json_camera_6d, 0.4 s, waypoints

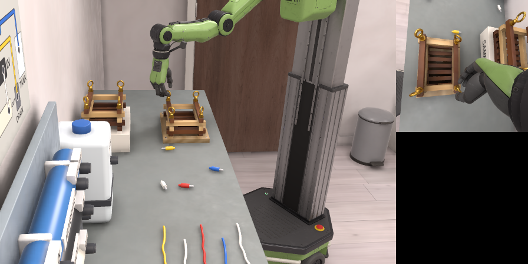R -117 -166 1820, 22 53 82, -39 82 -42, 24, tips 15 27 125, 23 66 125, 6 67 126, -10 40 66. Base. Camera 784, 5 -90 -43
{"arm": {"position": [-0.117, -0.166, 1.820], "rotation": [0.896, 0.226, -0.381, -0.387, 0.819, -0.424], "gripper": 0.024, "thumb": [0.015, 0.027, 0.125], "index": [0.023, 0.066, 0.125], "middle": [0.006, 0.067, 0.126], "ring": [-0.010, 0.040, 0.066]}, "base": [0.000, 0.000, 0.000]}

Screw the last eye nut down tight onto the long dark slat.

{"arm": {"position": [-0.107, -0.166, 1.822], "rotation": [0.897, -0.168, 0.410, 0.348, 0.840, -0.416], "gripper": 0.024, "thumb": [0.015, 0.028, 0.125], "index": [0.023, 0.066, 0.125], "middle": [0.006, 0.067, 0.125], "ring": [-0.010, 0.041, 0.065]}, "base": [0.000, 0.000, 0.000]}
